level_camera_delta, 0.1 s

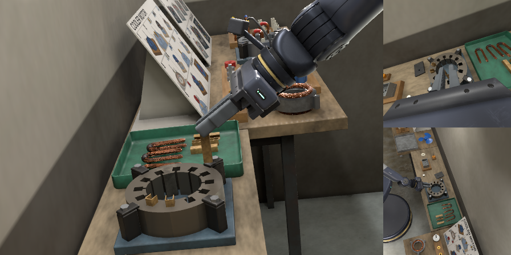R -19 292 724, -82 57 5, 5 -1 100, 12. Camera 446, -5 37 93, 99 14 0

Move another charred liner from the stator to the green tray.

R507500543500500500498
